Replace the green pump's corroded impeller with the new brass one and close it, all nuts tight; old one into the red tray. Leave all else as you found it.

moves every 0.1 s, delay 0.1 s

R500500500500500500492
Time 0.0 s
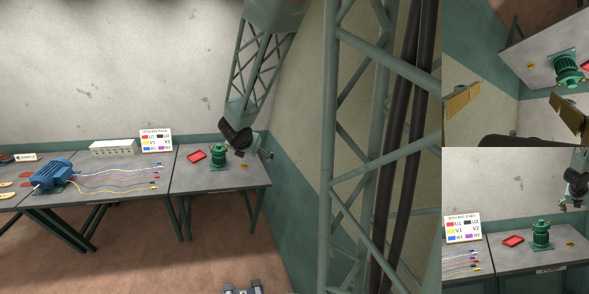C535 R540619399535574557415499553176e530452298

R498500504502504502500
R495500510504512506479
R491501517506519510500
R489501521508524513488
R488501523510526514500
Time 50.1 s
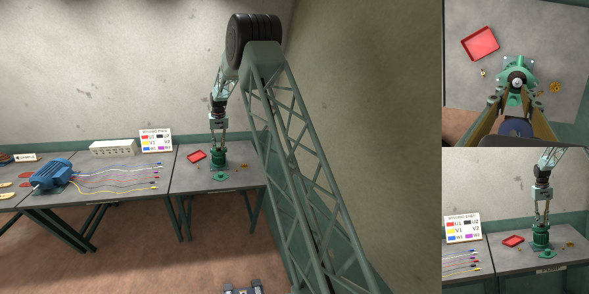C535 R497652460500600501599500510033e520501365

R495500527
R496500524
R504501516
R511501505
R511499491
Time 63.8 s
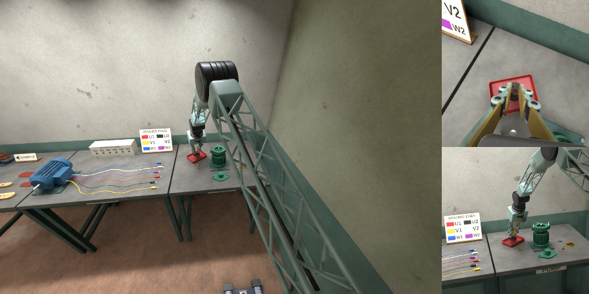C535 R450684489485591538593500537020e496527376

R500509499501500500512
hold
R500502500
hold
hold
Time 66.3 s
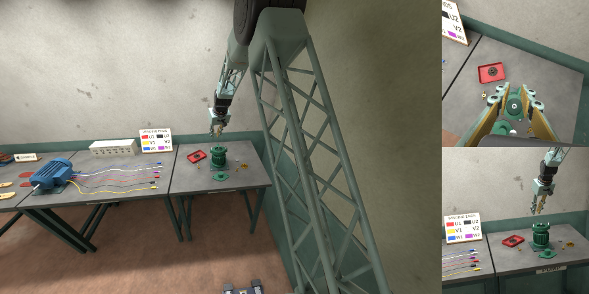C535 R494637475485591540594500535032e526486352

R551504485
R549508485499501499500
R548511485
R544515487
R540519488
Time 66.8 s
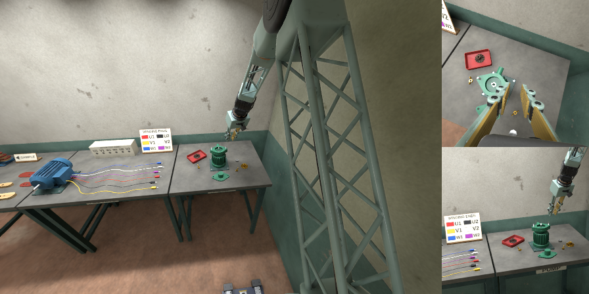C535 R521639467485591539594501533032e541481349

R535524489499501498500
R532527490
R527531491499501499500
R524534492
R519539494
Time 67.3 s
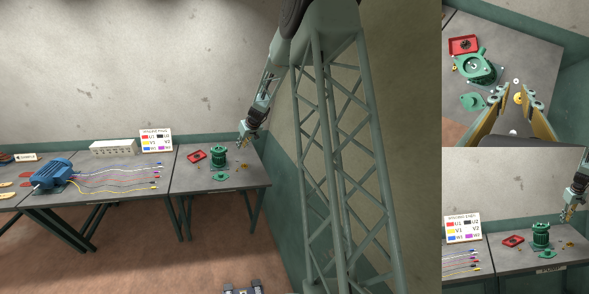C535 R539652461486591539595500533032e550484353

R516541495500501499500
R511540496
R506536497
R504532498500501499500
R503526499
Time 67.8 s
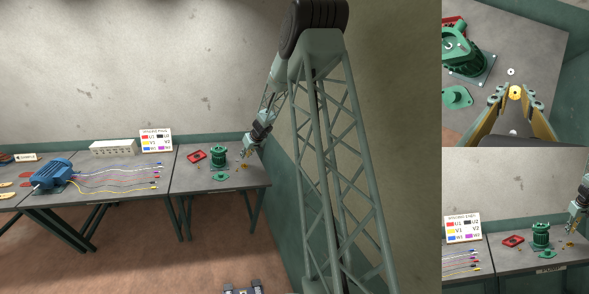C535 R546673459487591538595500532032e555495364

R501518500
R500509500
R500502500
hold
hold
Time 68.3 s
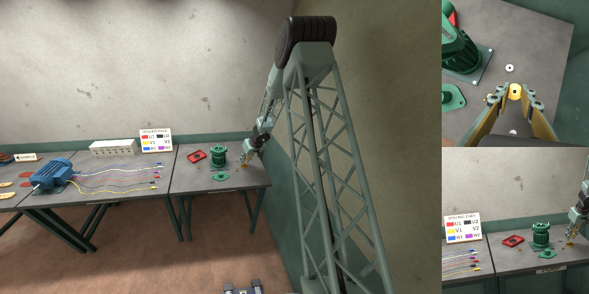C535 R547682459488591538595500531032e555501369

R500509501
R500517501
R500520501
R500515500
R500508501
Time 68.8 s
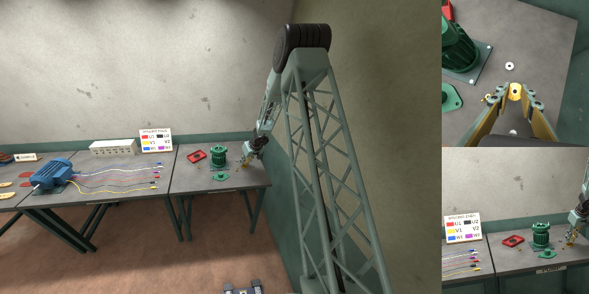C536 R547688459488592538595500531032e555505372

hold
hold
R500499500500500500468
hold
hold
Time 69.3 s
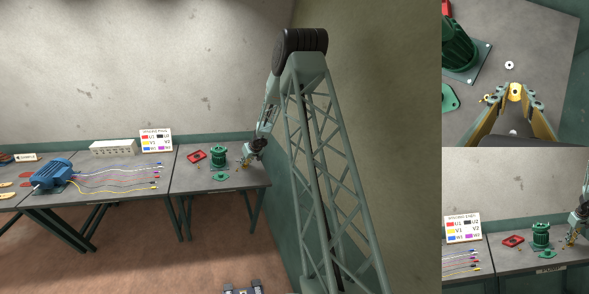C535 R547690459488591538595500531032e555507373

hold
hold
hold
hold
hold
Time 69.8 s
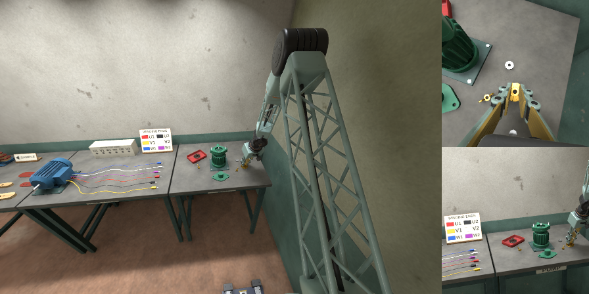C535 R547689459488591538595500531020e555507373

hold
hold
R500492499
R500483499
R499474499
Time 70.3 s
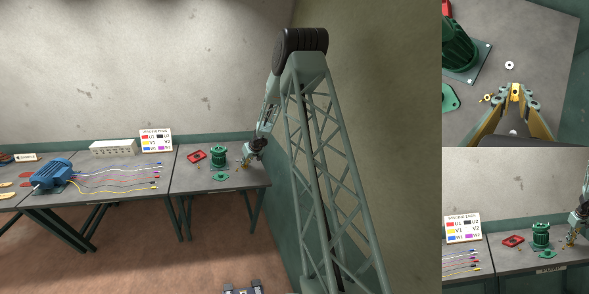C536 R547688459488591539595500531019e555506372

R498469501500501500500
R497467499
R495465500500501500500
R493466500
R490465501499501500500
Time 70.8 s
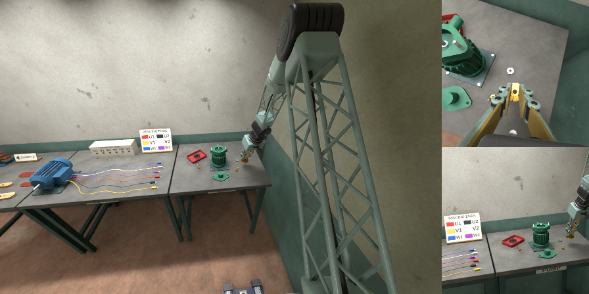C535 R546672459488591539595500530019e554495363

R485462502500502500500
R479461502500502500500
R473463503500502500500
R468468504
R463474505500501500500
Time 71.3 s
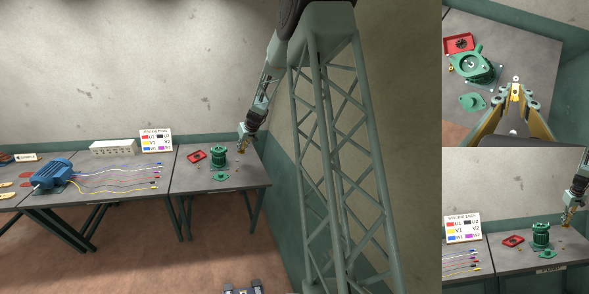C535 R536652460489591539596500527019e547483352

R459478506500502501500
R454485506
R451490506501501501500
R448496506501501500500
R451500506501502500500
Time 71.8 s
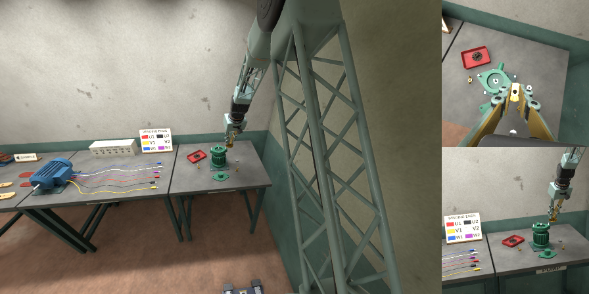C535 R514642463491592538597500524019e534480348

R464506505
R479508502
R492506500
hold
R501500499
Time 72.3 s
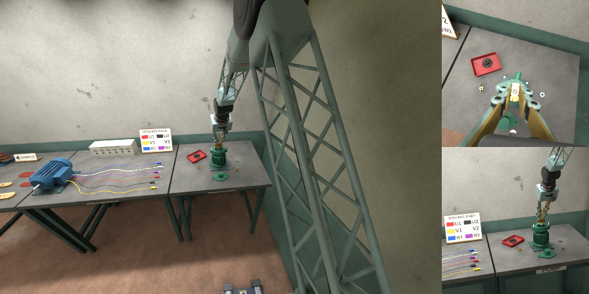C535 R497644465492592540597499523019e524484350

hold
R500501500
R501505500
R500510500
R500513500
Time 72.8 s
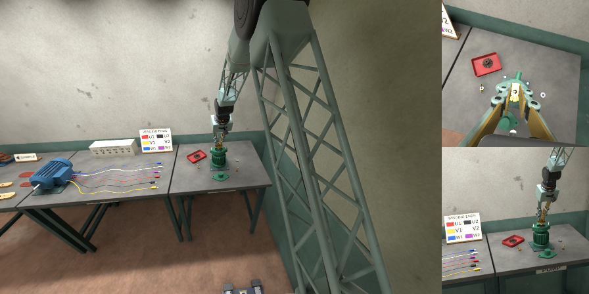C535 R497645465491592539597499523019e524484350

R500513500
R500513500
R500514500
R500514500
R500512500
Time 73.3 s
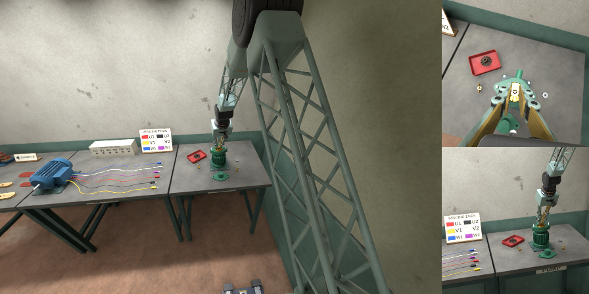C535 R497651465491591540597500523019e523488354

hold
R500503499
hold
hold
R500502500499500500513
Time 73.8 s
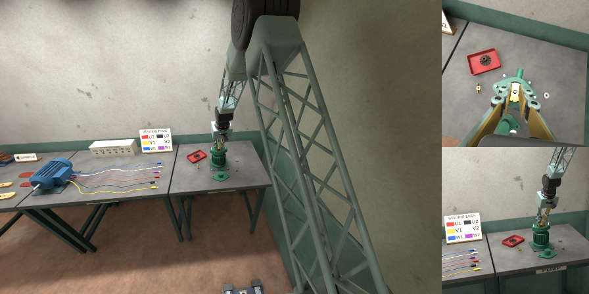C535 R497655465491591540597500523019e523489355

R500501500
hold
R500499500
hold
hold
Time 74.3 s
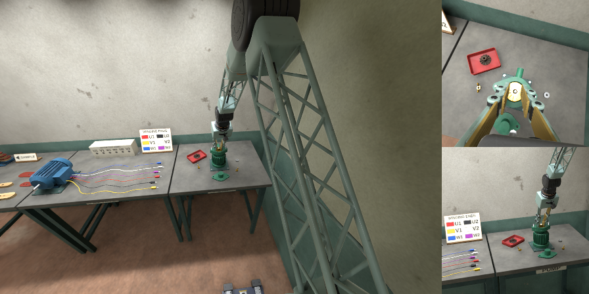C535 R497655465491592539597500523032e523490356

hold
hold
R500492500
R501485501
R508479502498498499500
R518479505496496497500
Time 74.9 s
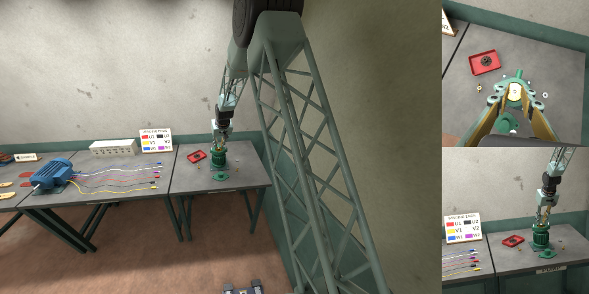C535 R498650466491592539597500523032e524488354

R532486508494494496500
R542493511493493496503
R546501513492493496503
R542506511493494496503
R536514510494494496500
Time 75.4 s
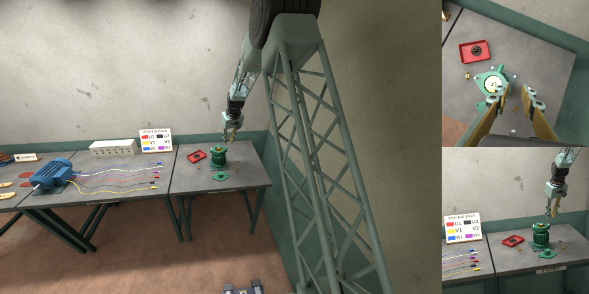C535 R517646470493596527594497535035e533488356

R531521508494494496500
R526532508493494496500
R521539507493493496500
R517546506493493496500
R512549504493492496503
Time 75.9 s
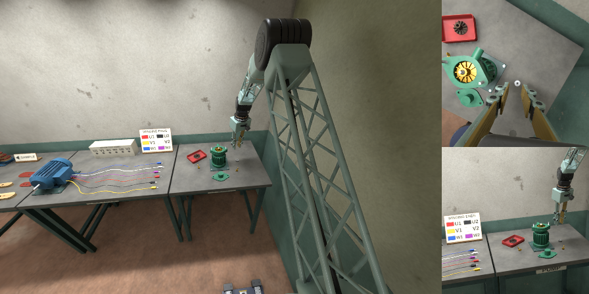C536 R532661474496599512588497547035e541502369

R506550503493492497500
R502548502493493497500
R501535501496495498500
R500522501499498499500
R500508500
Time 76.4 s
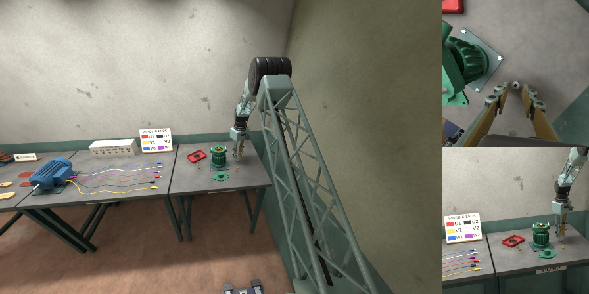C536 R535684476500600499582501558039e541524384

R499503500
hold
hold
R500509500
R500517500
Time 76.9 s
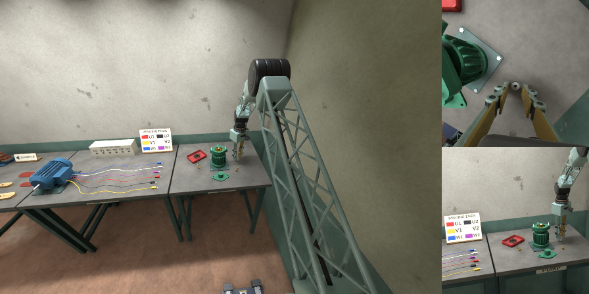C535 R534686476500600500582500558039e540525385

R500520501
R500514500
R500508500
hold
hold
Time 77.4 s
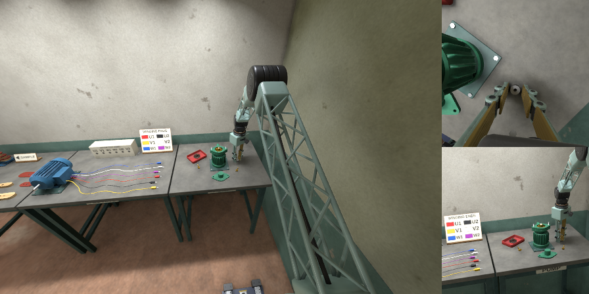C535 R534694476500600500582500558039e540530388

R500499500500500500461
hold
hold
hold
hold
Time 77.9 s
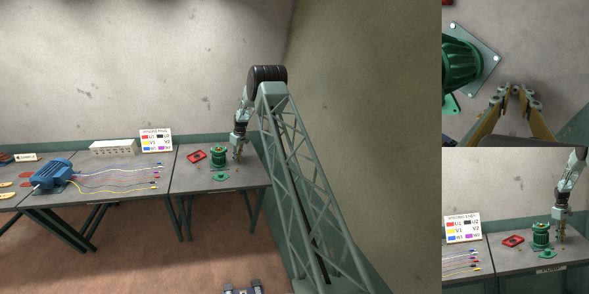C535 R534693476500600500582500558025e540530388

hold
hold
hold
hold
hold
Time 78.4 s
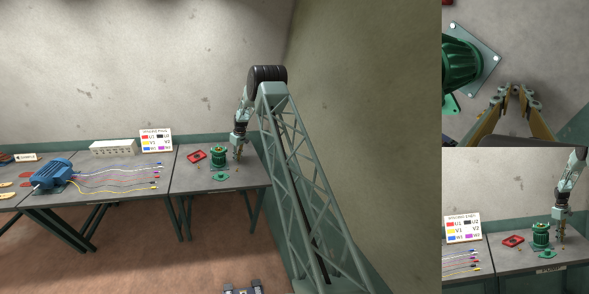C535 R534693476500600500582500558024e540530388

R500493500
R500483500500499500500
R499468499500497500500
R499458499499495500500
R497450499499493500500
R494448499499492500500
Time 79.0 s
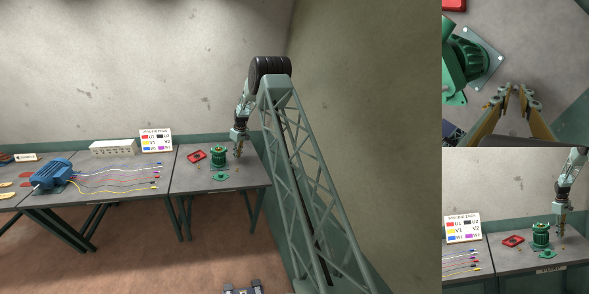C536 R534684475500600501580500560024e540522383

R490449498499492499500
R486452497499492499500
R482459495499492500500
R478466493499493500500
R472474493499494500500
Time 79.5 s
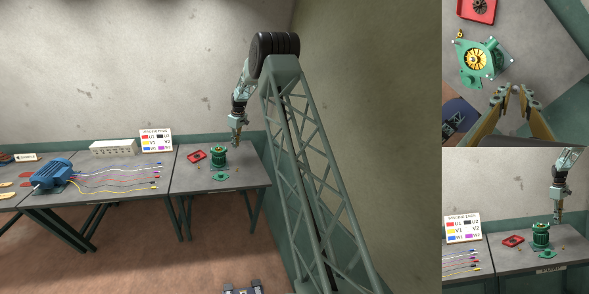C535 R529657474500600501570499571024e537508373

R467480492499494500500
R464487490499493500500
R460493489499493501500
R458500489499493501500
R460503489500494500500
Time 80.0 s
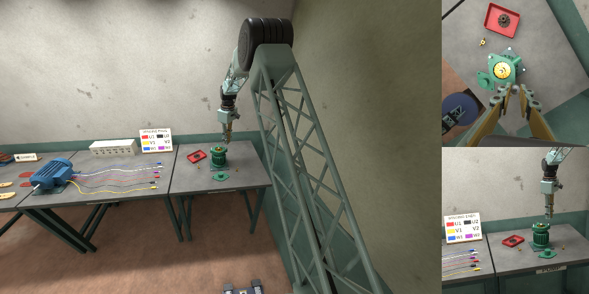C535 R510645469500600500559499580024e527502368

R472507492500496501500
R486508495500498501500
R496507499
hold
hold
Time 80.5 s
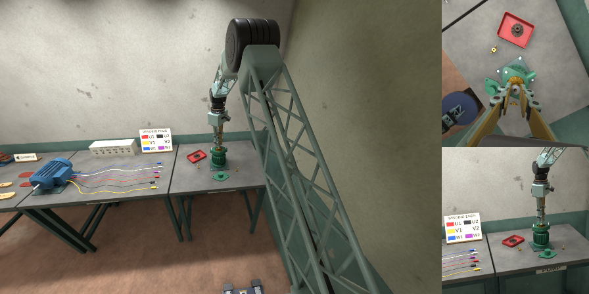C535 R497648466501600500554500584024e520503367

hold
R500504500
R500508500
R500510500
R500508500500503500500
